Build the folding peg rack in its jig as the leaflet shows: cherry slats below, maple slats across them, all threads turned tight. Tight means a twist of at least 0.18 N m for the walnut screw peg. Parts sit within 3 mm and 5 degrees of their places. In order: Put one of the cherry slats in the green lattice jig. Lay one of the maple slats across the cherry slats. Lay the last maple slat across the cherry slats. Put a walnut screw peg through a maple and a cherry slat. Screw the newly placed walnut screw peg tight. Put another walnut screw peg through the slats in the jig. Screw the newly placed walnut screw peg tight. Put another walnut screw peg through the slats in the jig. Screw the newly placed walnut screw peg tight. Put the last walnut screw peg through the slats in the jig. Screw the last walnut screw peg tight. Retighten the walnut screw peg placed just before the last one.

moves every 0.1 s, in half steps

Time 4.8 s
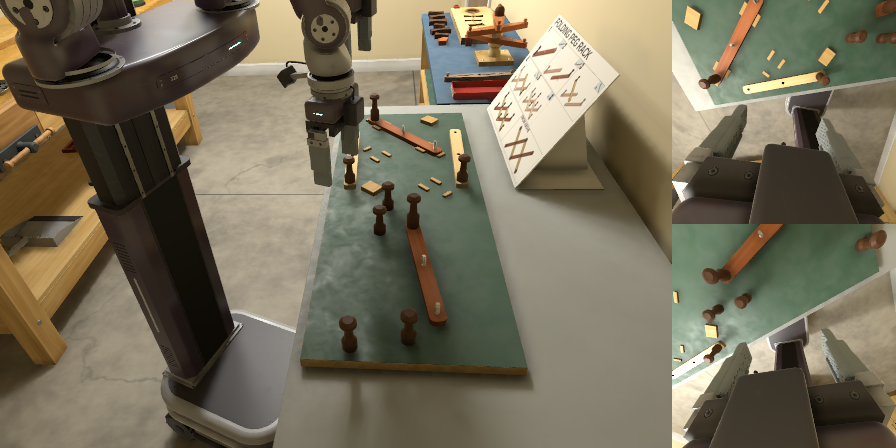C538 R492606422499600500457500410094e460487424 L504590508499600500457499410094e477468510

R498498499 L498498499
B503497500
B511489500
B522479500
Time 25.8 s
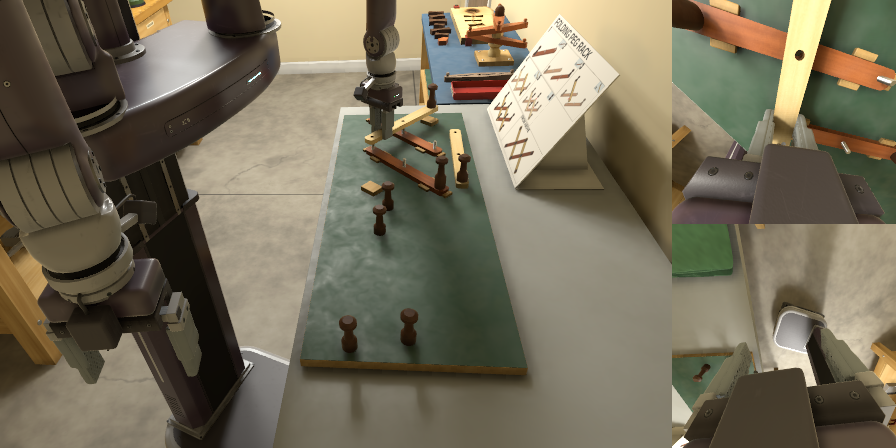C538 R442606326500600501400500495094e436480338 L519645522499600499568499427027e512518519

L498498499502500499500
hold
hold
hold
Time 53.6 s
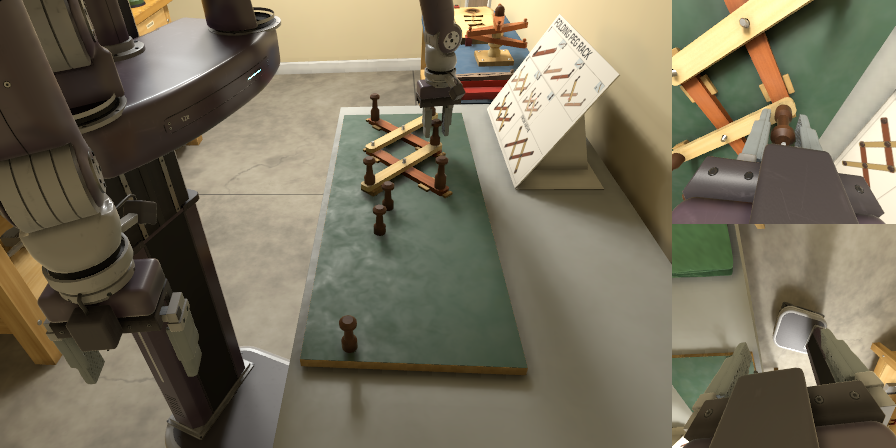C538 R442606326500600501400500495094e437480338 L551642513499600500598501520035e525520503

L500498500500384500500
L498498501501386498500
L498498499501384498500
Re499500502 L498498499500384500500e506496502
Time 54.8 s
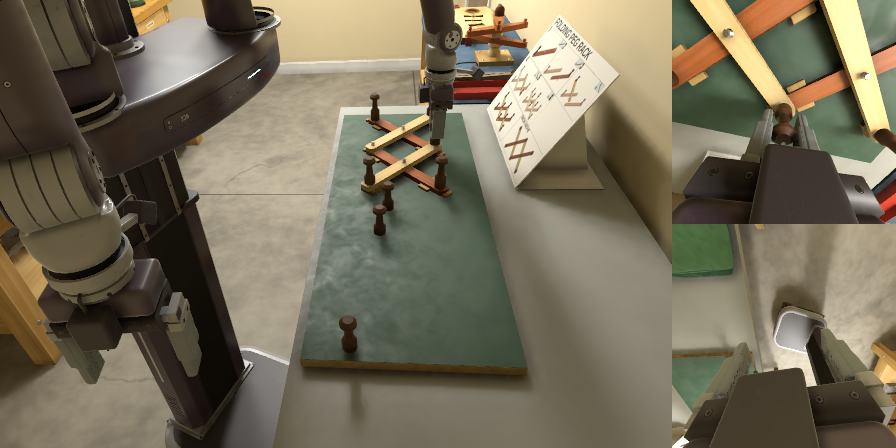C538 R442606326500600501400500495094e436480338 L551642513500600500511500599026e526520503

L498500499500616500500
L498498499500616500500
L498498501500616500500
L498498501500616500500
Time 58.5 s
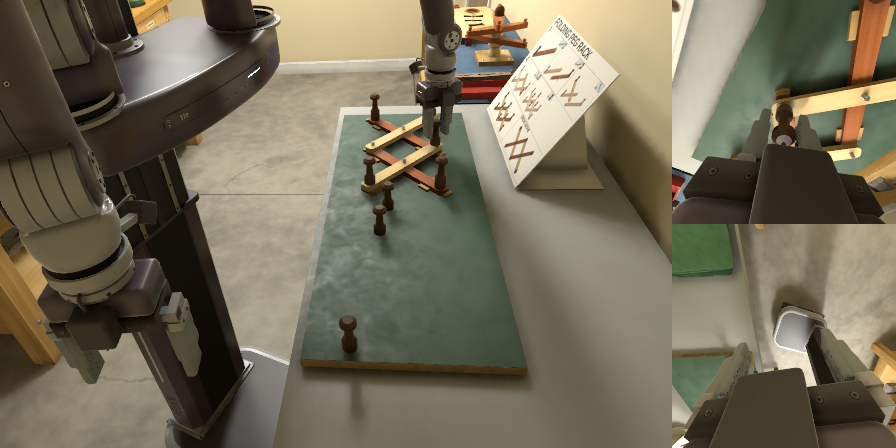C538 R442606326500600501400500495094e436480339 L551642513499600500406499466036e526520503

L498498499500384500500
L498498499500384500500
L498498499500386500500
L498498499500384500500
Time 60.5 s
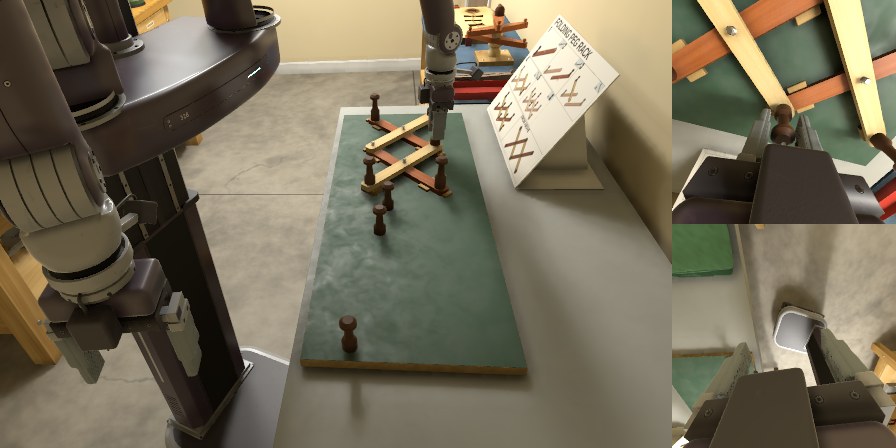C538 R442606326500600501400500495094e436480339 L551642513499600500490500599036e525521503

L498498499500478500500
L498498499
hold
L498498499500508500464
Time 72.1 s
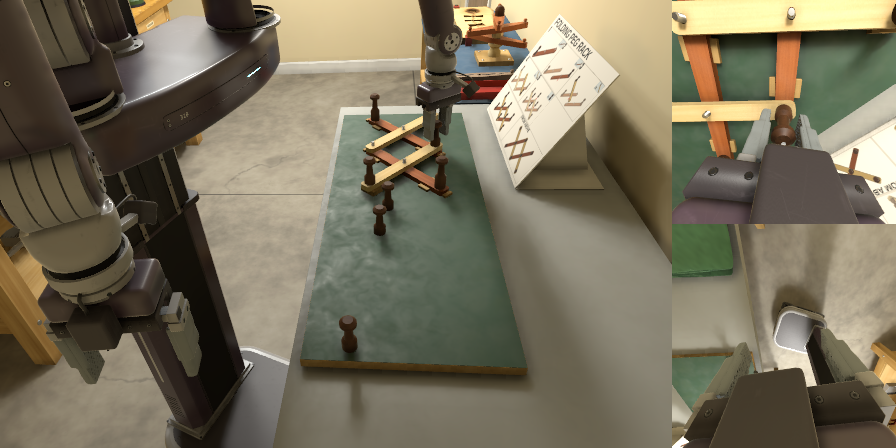C538 R442606326500600501400500495094e436480339 L551643513499600500580501560035e524522502

L498498499500384500500
L498498499501384498500
L498498499501384498500
L498498499500392500500
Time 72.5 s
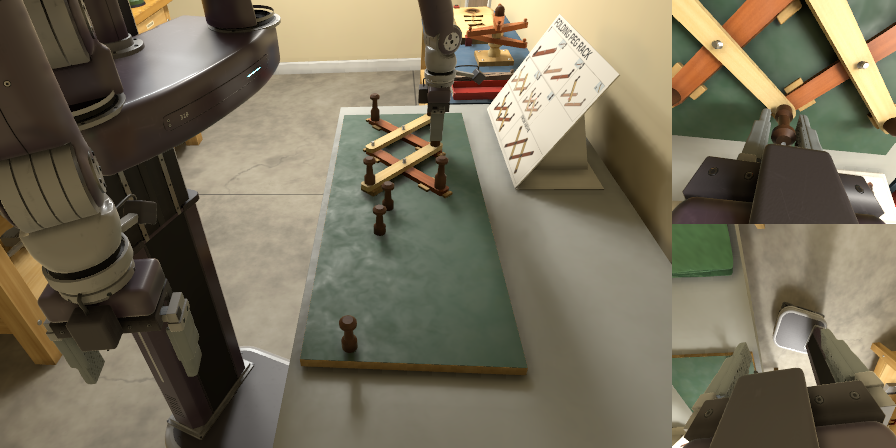C538 R442606326500600501400500495094e436480339 L551643513499600500505500600035e524522502

L498498499500434500500
hold
hold
L498498501500500500500
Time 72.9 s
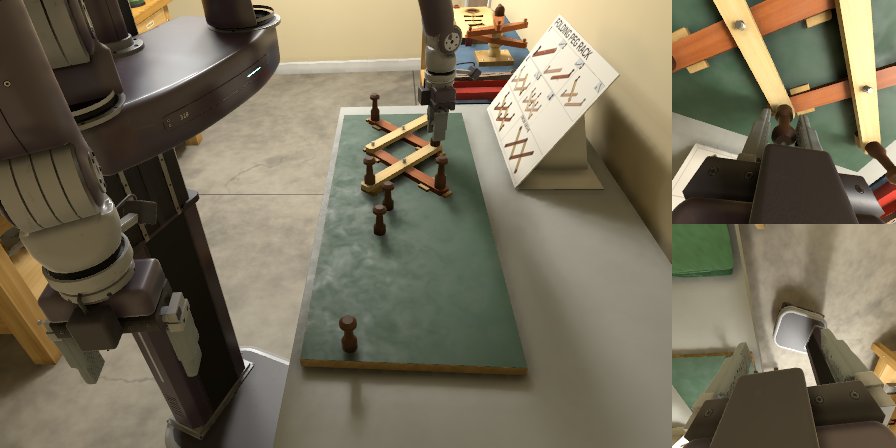C538 R442606326500600501400500495094e436480339 L551643513499600500486500599035e524522502

L498498501500506500465
L498498499500542500500
L498498499500578500500
Re499500502 L498498499500592500500e508496502
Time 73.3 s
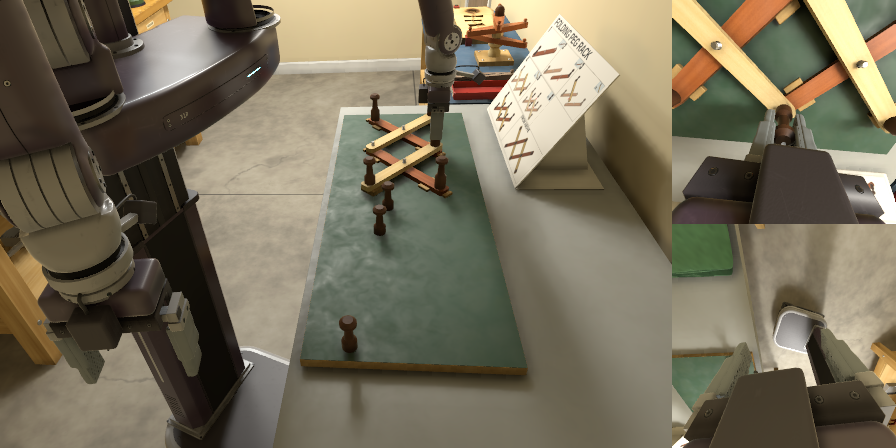C538 R442606326500600501400500495094e436480339 L551643513499600500525501597025e524522502

L498498499500596500500
L498498499500596500500
L498498499500596500500
L498498499500596500500
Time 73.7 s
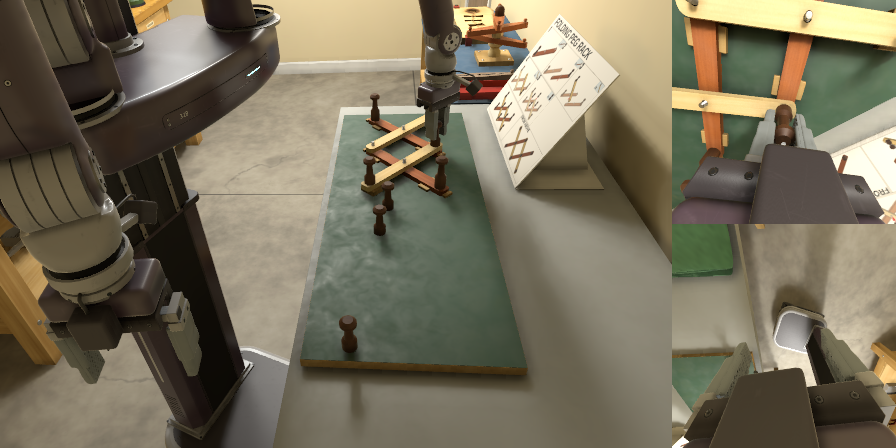C538 R442606326500600501400500495094e436480339 L551643513500600500583501555025e525521503

L498498499500596500500
L498498499500596500500
L498498499500596500500
L498498499500596500500
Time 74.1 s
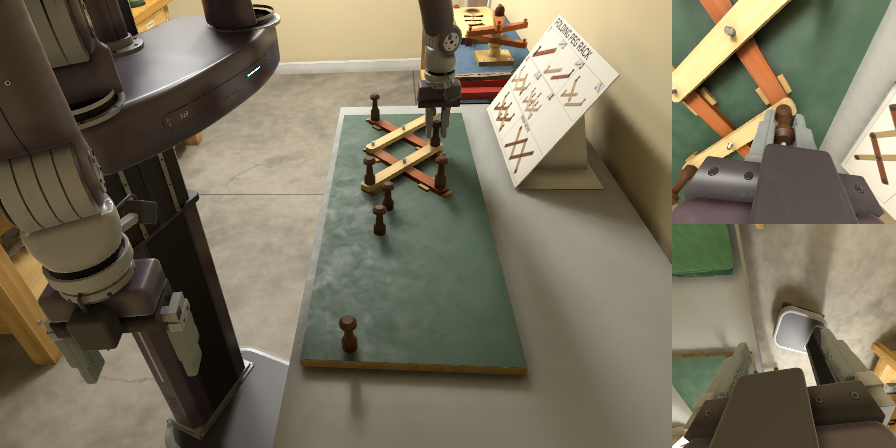C538 R442606326500600501400500495094e436480339 L551643513500600500599500485025e525521503

L498498499500594500500
L498498499500594500500
L498498499500596500500
L498498499502596501500
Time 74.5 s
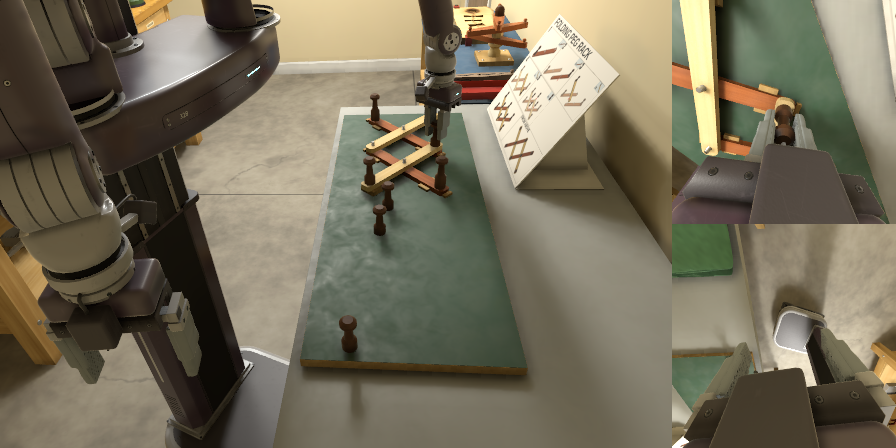C538 R442606326500600501400500495094e436480339 L551643513500600499570500429025e525521503

L498498499502592501500
L498498499500572500500
L498498499500550500500
L498498499500498500500
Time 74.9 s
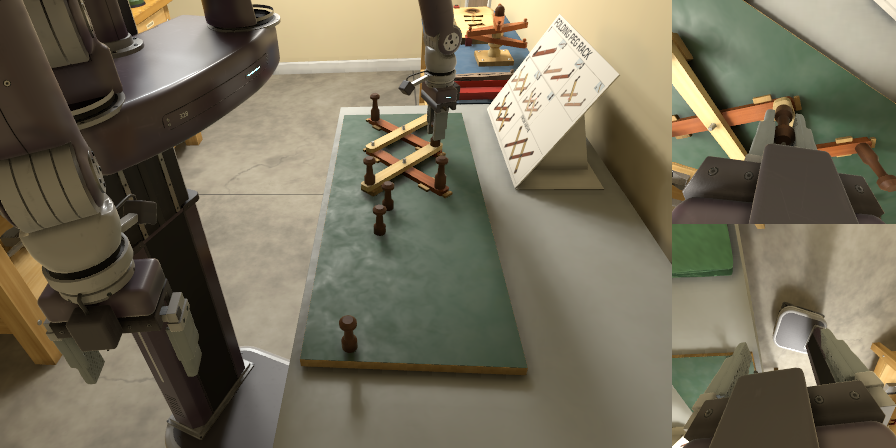C538 R442606326500600501400500495094e436480339 L551643513500600500524500403025e525521503

hold
hold
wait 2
L498498499500498500521
hold
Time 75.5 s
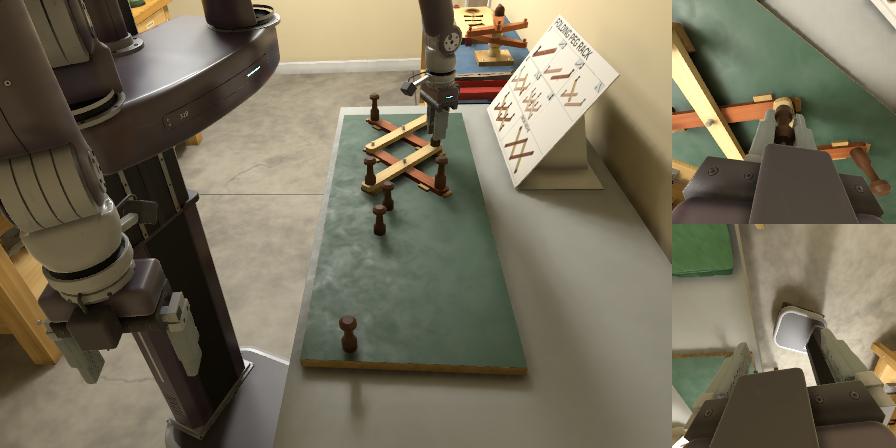C538 R442606326500600501400500495094e436480339 L551643513500600500531500405025e525522503

hold
hold
hold
L496484501
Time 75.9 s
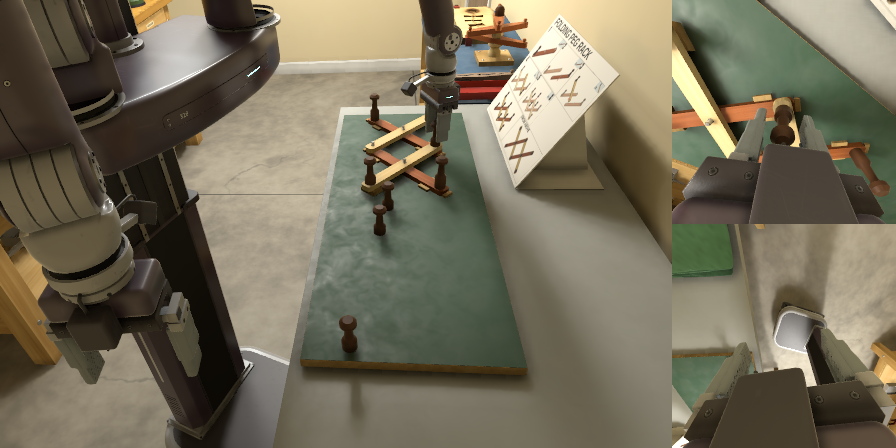C538 R442606326500600501400500495094e436480339 L551643513499600500532500405046e525522503

L496466499
L493438494500506500500
L488410484500514500500
L471418456500520500500
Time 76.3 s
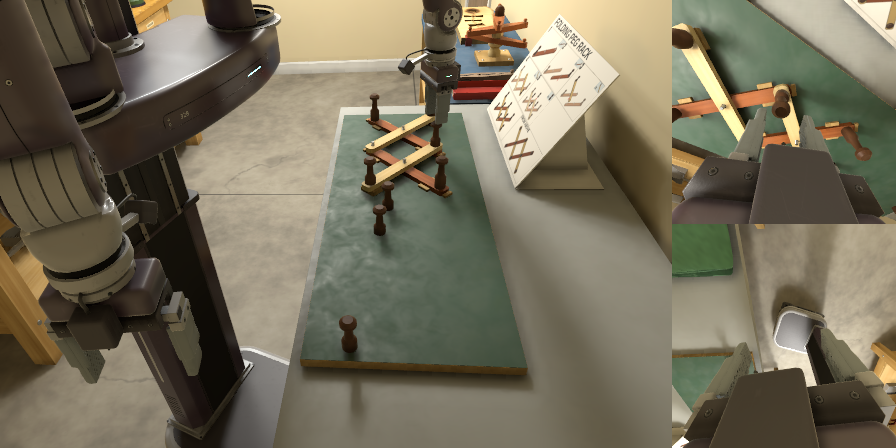C538 R442606326500600500400500495094e436480339 L550630511500600500527500404046e522509501

L450452419499524502500
L437482399499524502500
L433494392499526502500
L433498392498526501500
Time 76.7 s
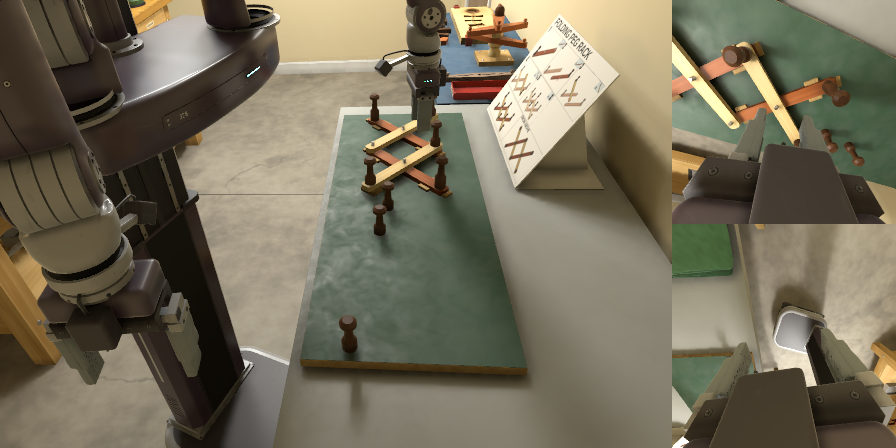C538 R442606326500600501400500495094e436480339 L536624488500600501506501400046e520499488

L433500392498526501500
L431500391500526500500
Re499500502 L430500393500526500500e496496403
L443520407499526502500
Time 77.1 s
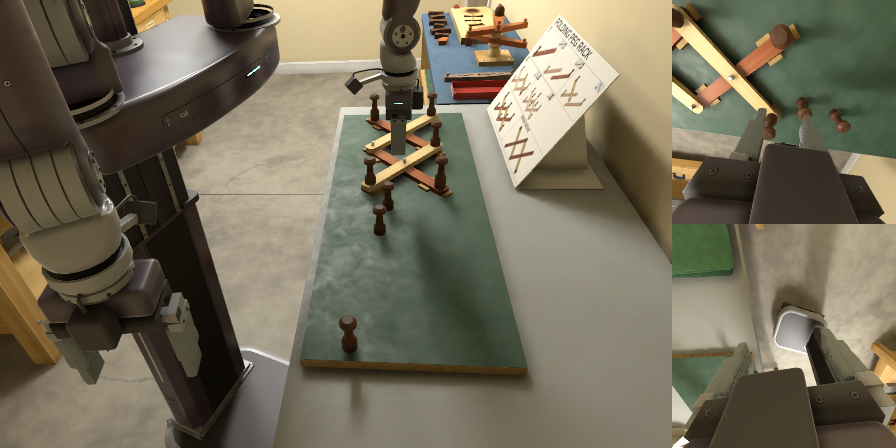C538 R442606326500600501400500495094e436480339 L522624466500600501487501401046e520497469

L457552425498524501500
L473562455498516499500
L488550484498508499500
L496530499
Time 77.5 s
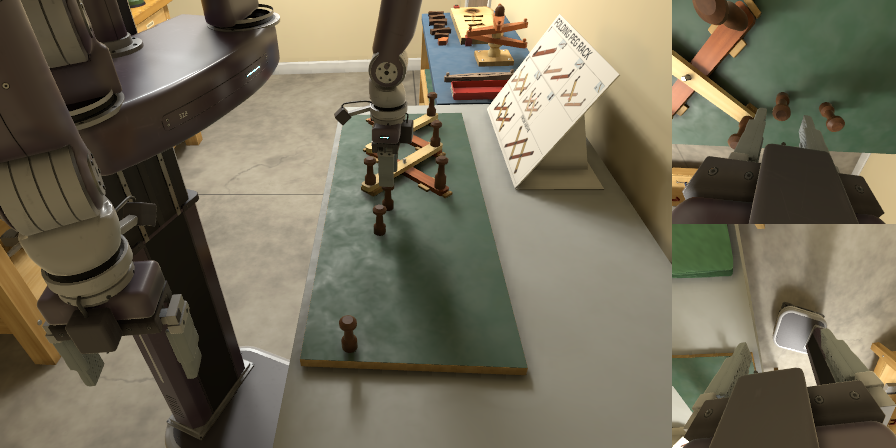C538 R442606326500600501400500495094e436480339 L517636457499600501477501403046e522508456

hold
L498500501498500499500
hold
hold
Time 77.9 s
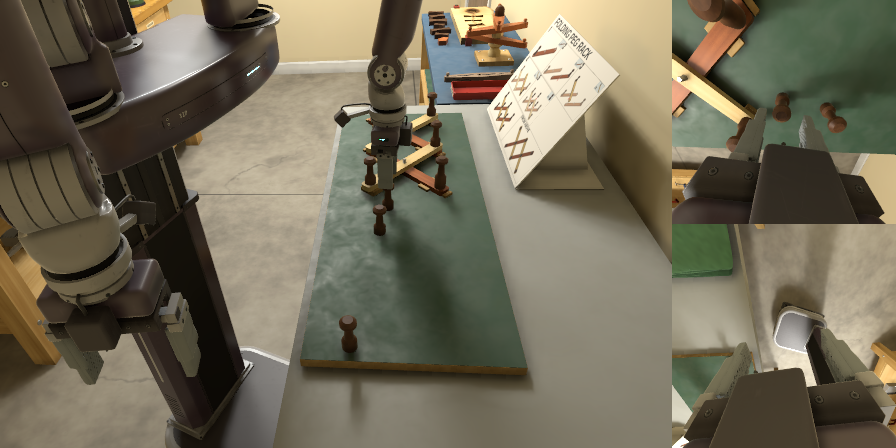C538 R442606326500600501400500495094e436480339 L517637457499600501477500403046e522509457

hold
hold
hold
L499500504
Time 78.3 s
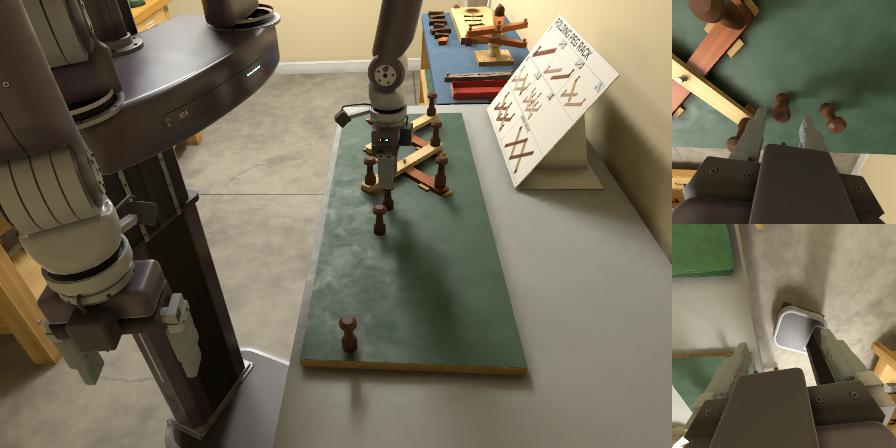C538 R442606326500600501400500495094e436480339 L517637457499600500477500403046e522509457

L501500504
hold
hold
L497508503
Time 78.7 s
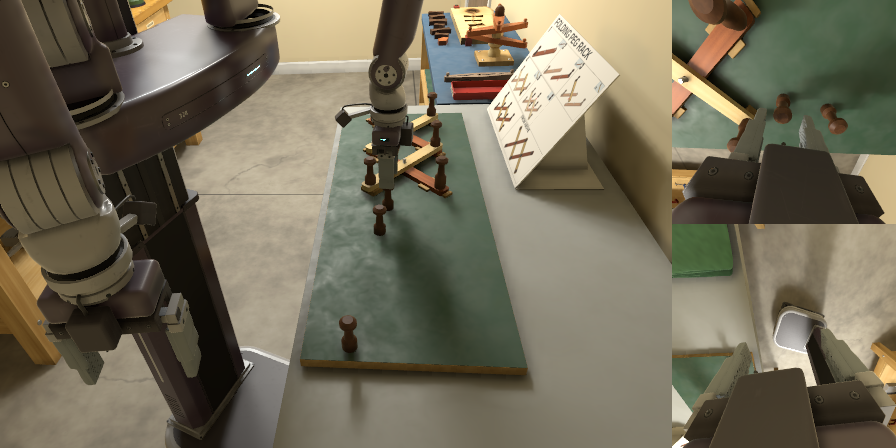C538 R442606326500600501400500495094e436480339 L517637458499600500477500403046e522510457

L497520503
L497536503
L499548502
L499540502
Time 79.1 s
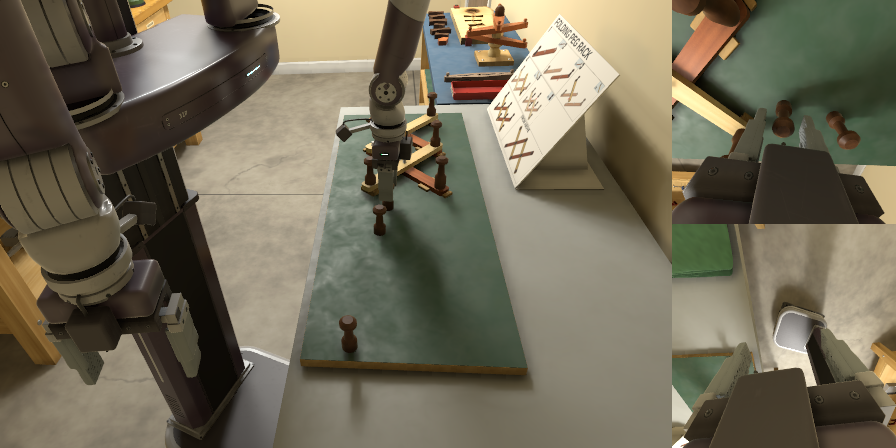C538 R442606326500600501400500495094e436480339 L517645458499600501477500403046e524518457

L498526501
L498512501
hold
hold
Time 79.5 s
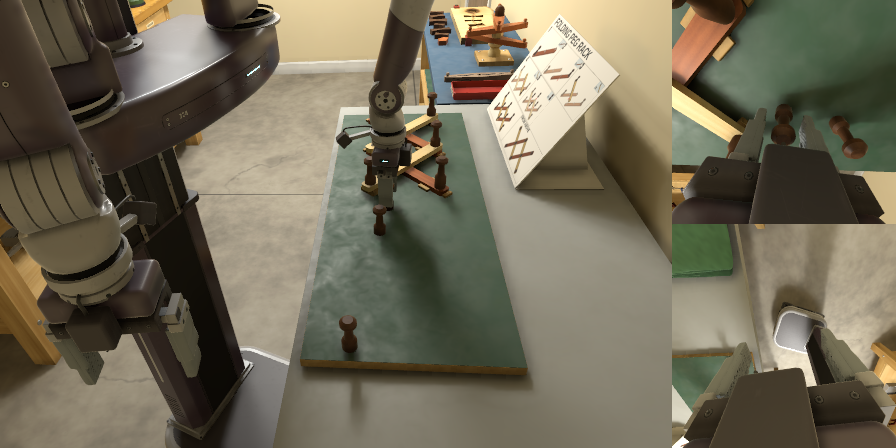C538 R442606326500600501400500495094e436480339 L517649458499600500477500403046e525521457

hold
L499498502500500500460
L499496502500500500460
L500480500500500500474
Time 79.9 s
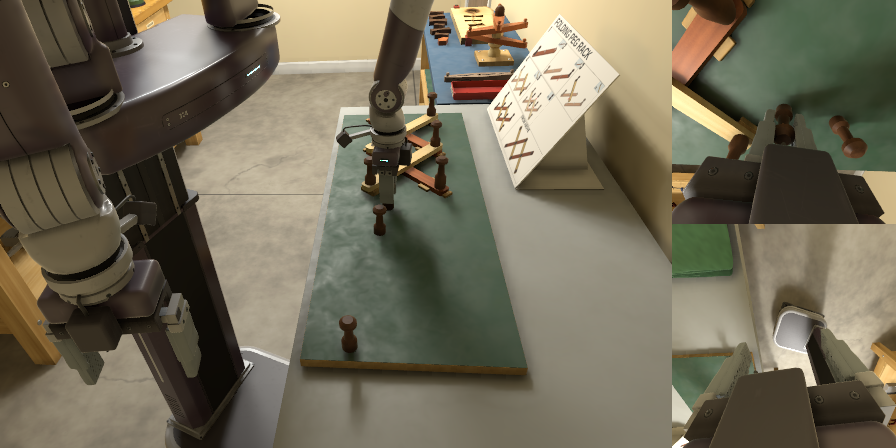C538 R442606326500600501400500495094e436480339 L517648458499600501477500403025e525521457

L499462502500494500500
L498438506500464500500
L500424515500432500500
L505436541500410500500
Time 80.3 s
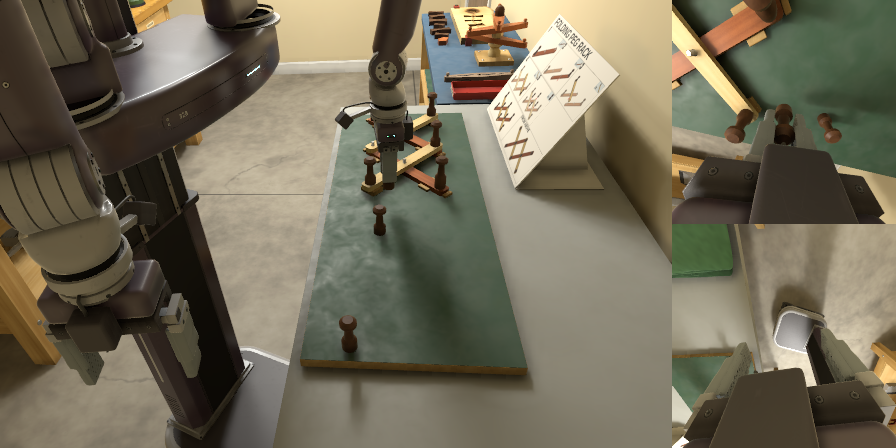C538 R442606326500600501400500495094e436480339 L518634461500600501512501401025e522509459

L511460565500398500500
L515482581499394502500
L519496588500394500500
L519500588502394501500
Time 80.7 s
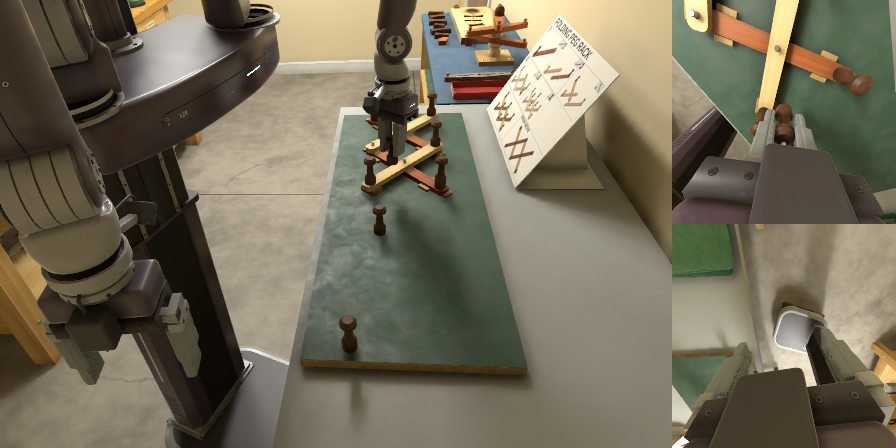C538 R442606326500600501400500495094e436480339 L521631475499600499573500432025e521503477

L516500585502394501500
L516498585502394499500
L516498585502392499500
L516500585500392500500
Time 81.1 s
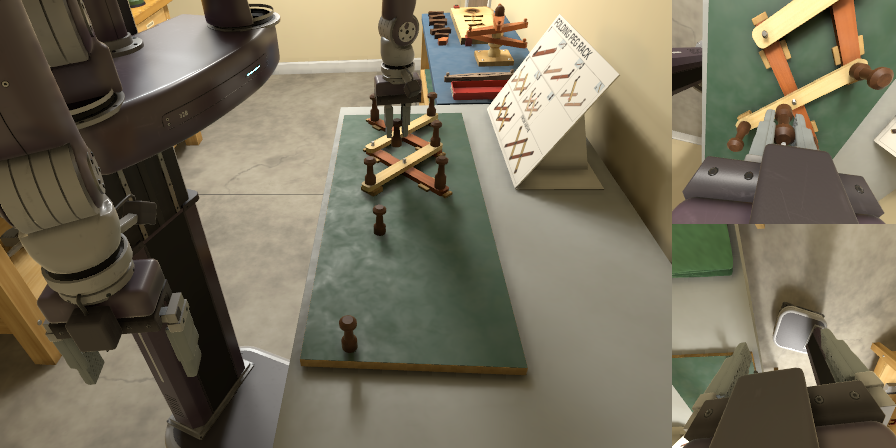C538 R442606326500600501400500495094e436480339 L526631496499600500599501516025e519503493

L513502580500398500500
L508502560502426499500
L504502537502454501500
L501500525502468501500
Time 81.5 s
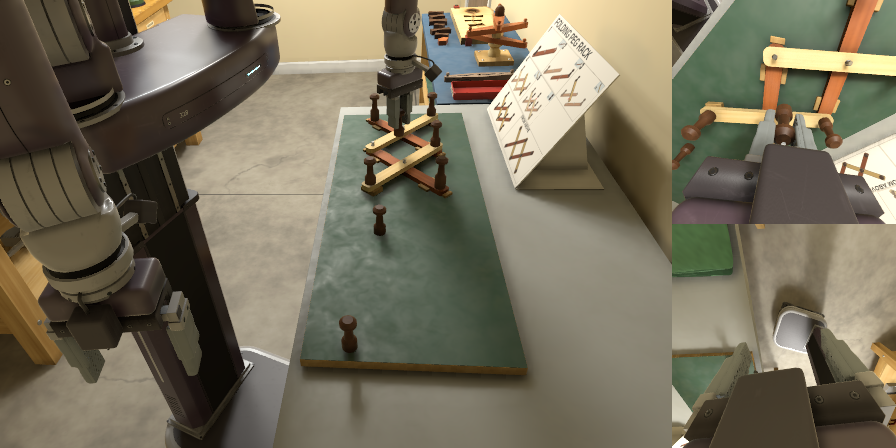C538 R442606326500600501400500495094e436480339 L528631508499600499579501561025e520504504

L502498523502470501500
L502498521500470500500
L502500521500470500500
L505498528500468500500
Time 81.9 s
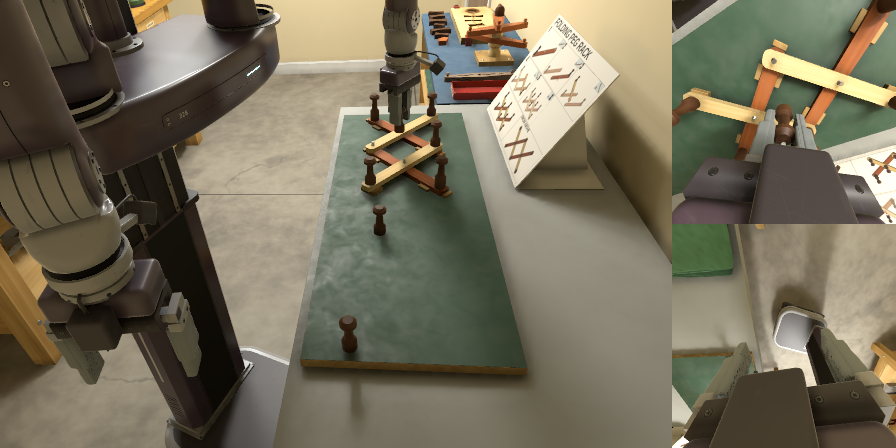C538 R442606326500600501400500495094e436480339 L529631513500600499563501578025e520504509

L509498550502442501500
L515498573501412502500
Re498504506 L520500585501398502500
L514506589503392503500
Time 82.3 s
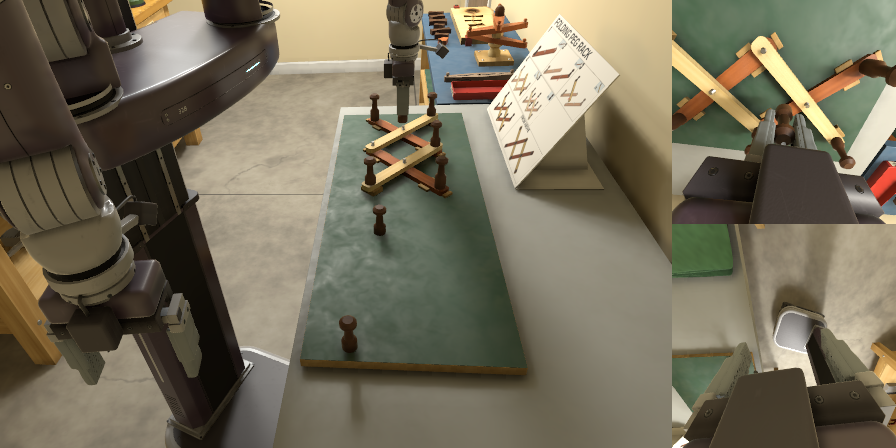C538 R442606326500600501400500495094e436480338 L532632525500600499513501599025e517506517

L510518567502410501500
L507534541502432501500
L503536519502458501500
L499524504502484499500
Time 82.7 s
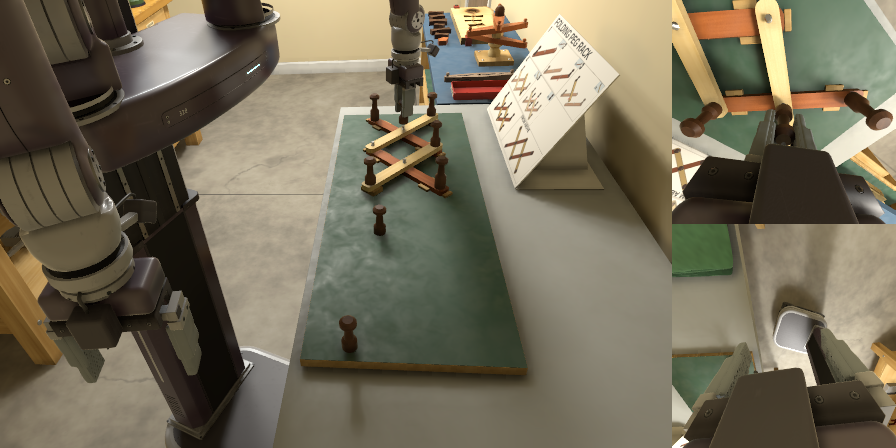C538 R442606327500600500400500495094e436480339 L534639536499600499459501591025e515514522

L499510498502496499500
L499502498
hold
hold
hold
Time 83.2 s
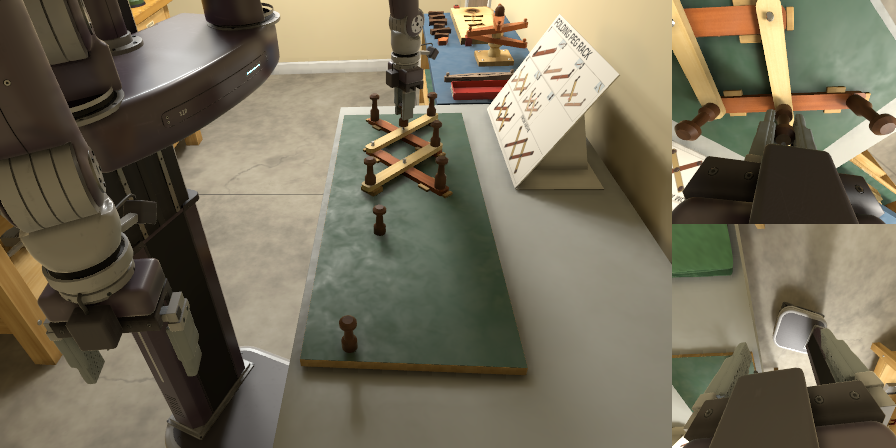C538 R442606326500600501400500495094e436480339 L534640536499600500459500591025e516516522

hold
hold
L497496497
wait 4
L498500499
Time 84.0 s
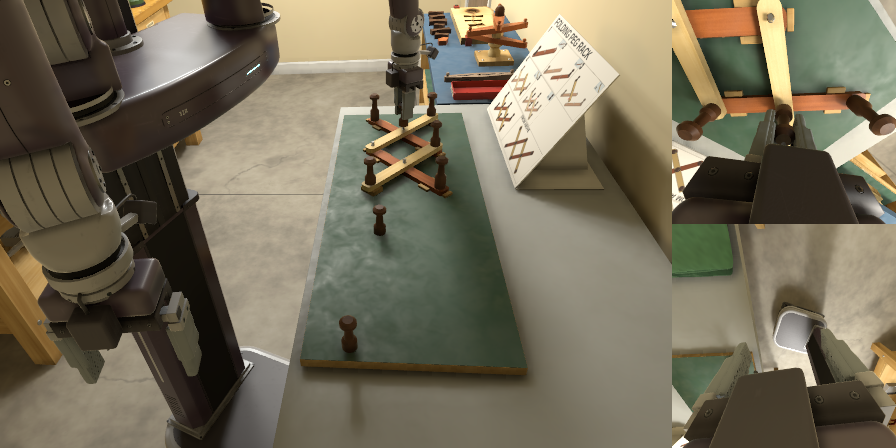C538 R442606326500600501400500495094e436480339 L534640536499600500459500591025e516516522

L498504501
L498508501
L498508499498522499500
L496504499498564499500
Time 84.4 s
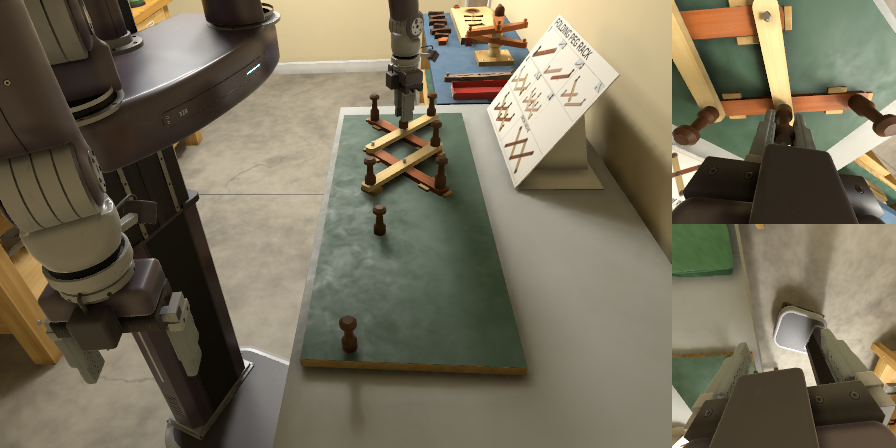C538 R442606326500600501400500495094e436480339 L534641536499600499461500592025e516517522

L498502499501596498500
L498500499501606498500
L498500499500608500500
L498500499500608500500
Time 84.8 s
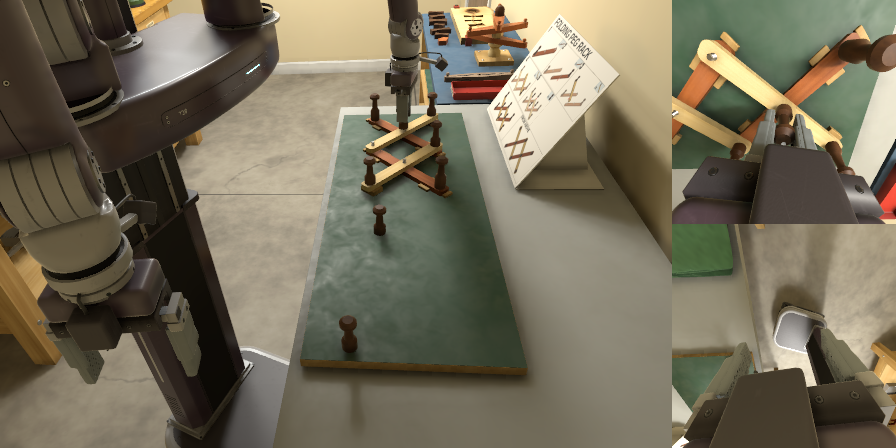C538 R442606326500600501400500495094e436480339 L534642536499600499540501592025e516518522

L498500499500606500500
L498500499500606500500
L498500499500608500500
L498500499500608500500
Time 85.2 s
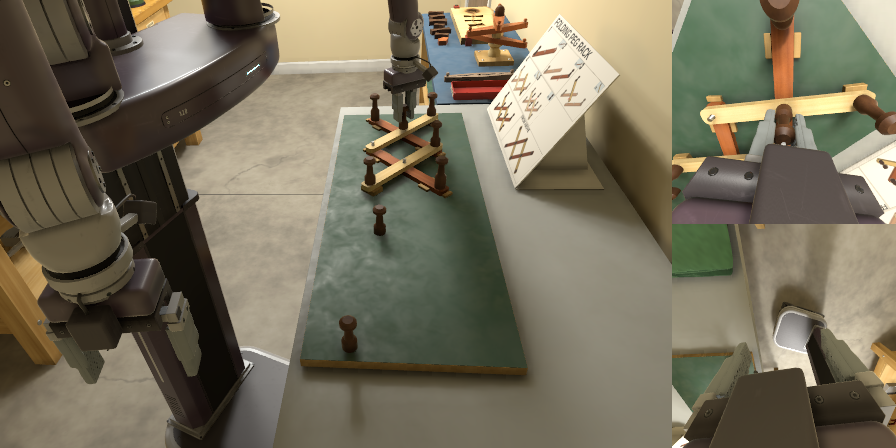C538 R442606326500600501400500495094e436480339 L534642536499600499594501533025e516518522

L498500499500608500500
L498500499500608500500
L498500499500608500500
L498500499500608500500
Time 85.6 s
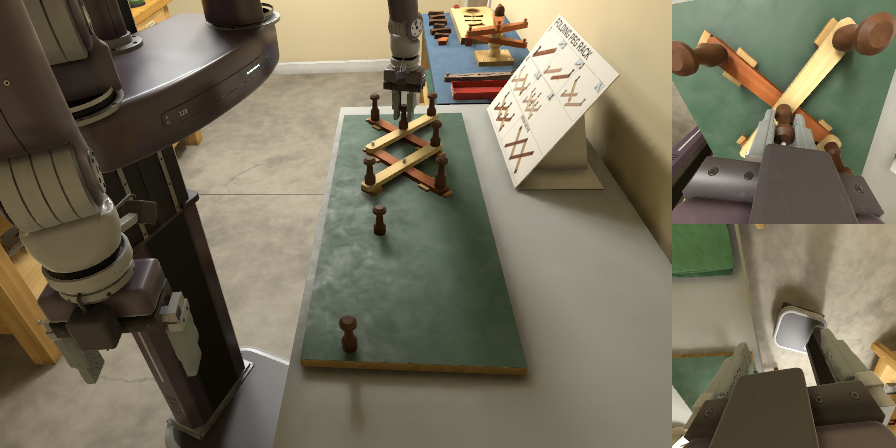C538 R442606326500600501400500495094e436480339 L534642536500600500588500453025e516518522

L498500499500608500500
L498500499500606500500
L498500499500608500500
L498500499500608500500
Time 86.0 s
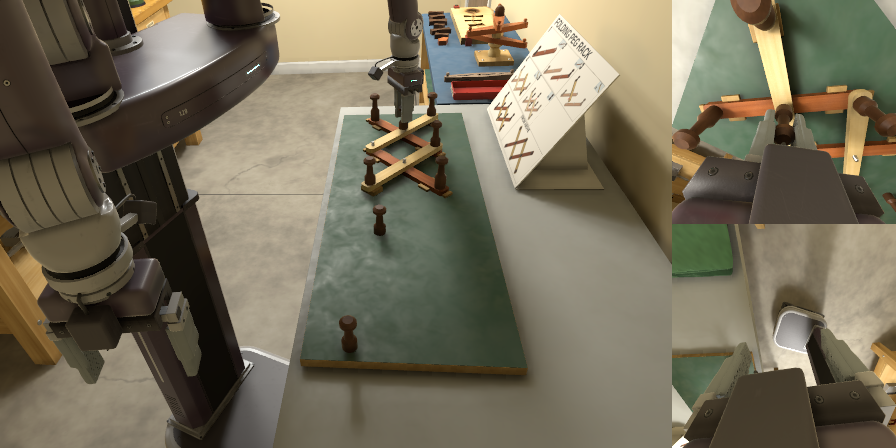C538 R442606326500600501400500495094e436480339 L534642536500600500526500403025e516518522

L498500499500608500500
L499500498500608500500
L499500498500608500500
L498500499500608500500
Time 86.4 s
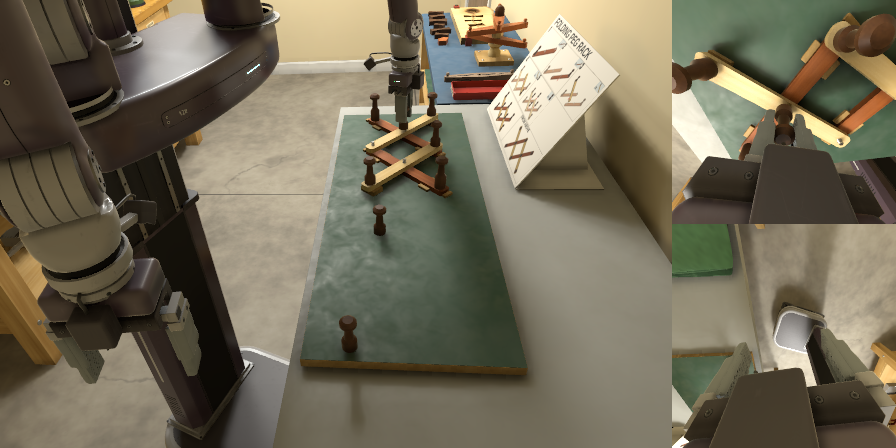C538 R442606326500600501400500495094e436480339 L534642536500600500446499416025e516518522

L498500499500606500500
L498500499500606500500
L498500499500608500500
L498500499500608500500
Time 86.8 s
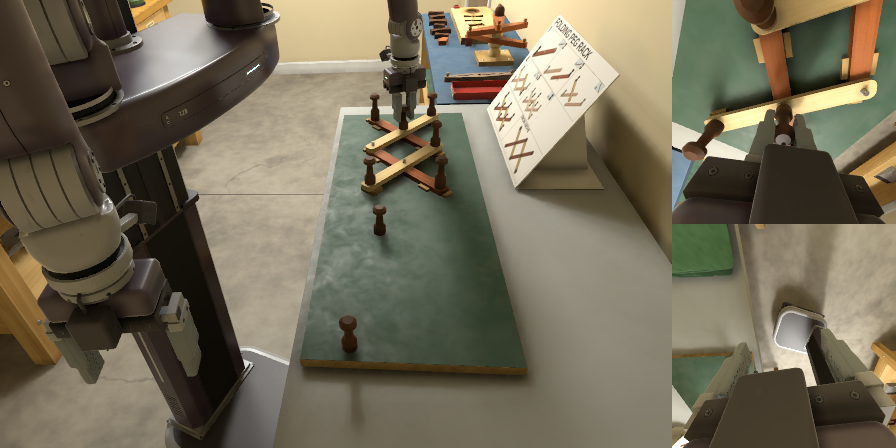C538 R442606326500600501400500495094e436480339 L534642536500600499402500481025e516518522

L498500499500608500500
L498500499500608500500
L498500499500586500500
L498500499500544500500
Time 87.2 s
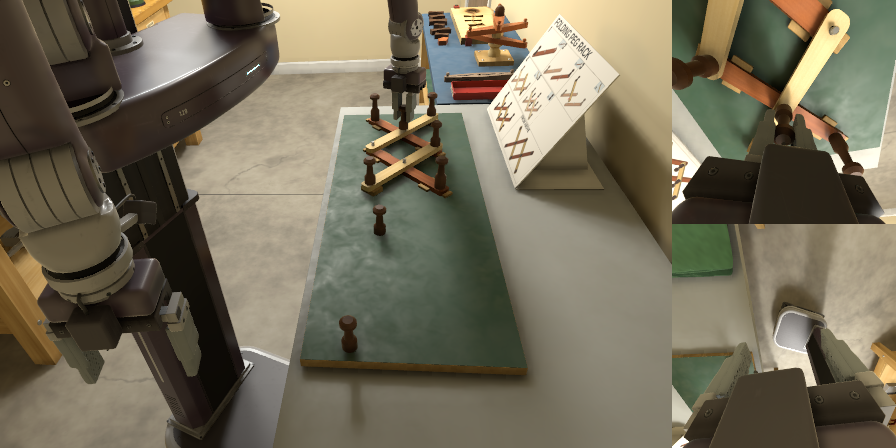C538 R442606326500600501400500495094e436480339 L534642536500600499416500554025e516518522

hold
hold
L498500499500450500510
L498500499500400500500
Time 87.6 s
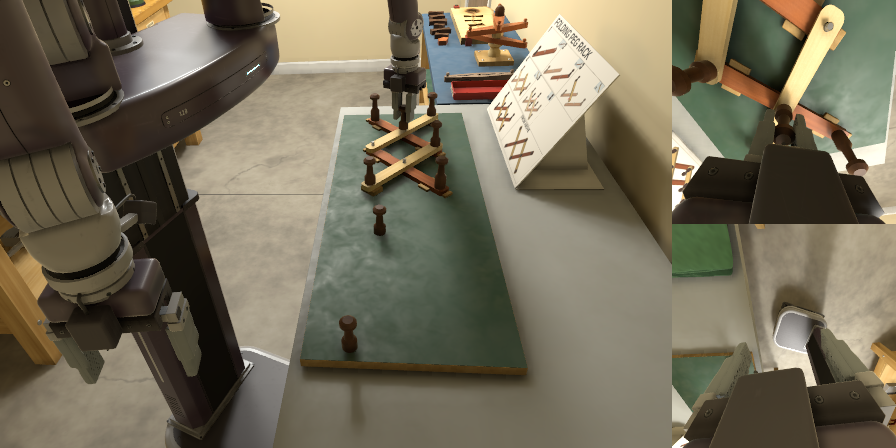C538 R442606326500600501400500495094e436480339 L534642536499600499411500546035e516518522

L498500499500384500500
L498498499500384500500
L498498499500384500500
L498498499502384501500
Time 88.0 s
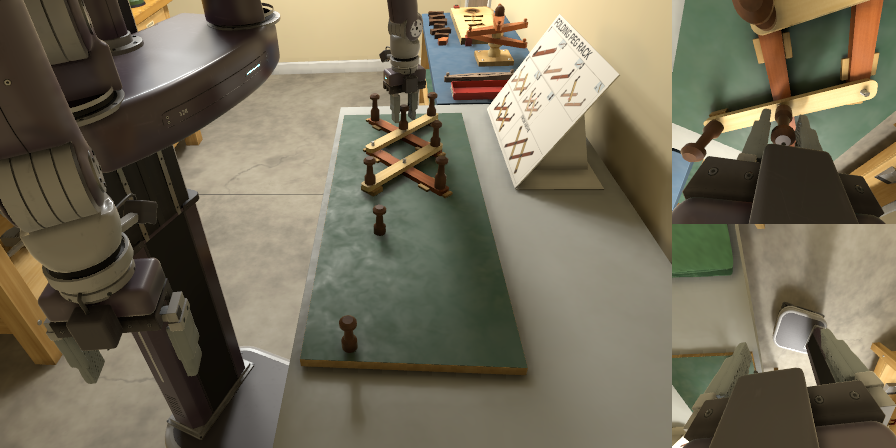C538 R442606326500600501400500495094e436480339 L534642536500600499408499461035e515518522

L498496499500384500500
L498496499500384500500
L498498499500384500500
L498498499500384500500
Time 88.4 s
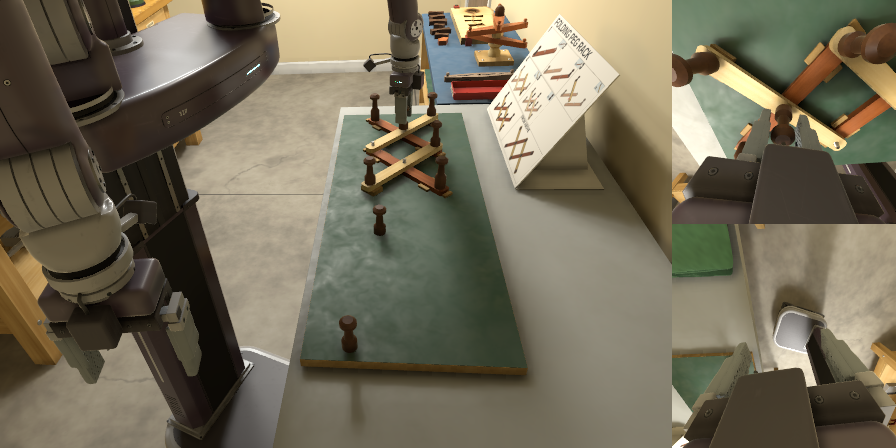C538 R442606326500600501400500495094e436480339 L534642536500600500472500404035e515518522

L498498499500384500500
L498498499500384500500
L498498499500384500500
L496498499500384500500
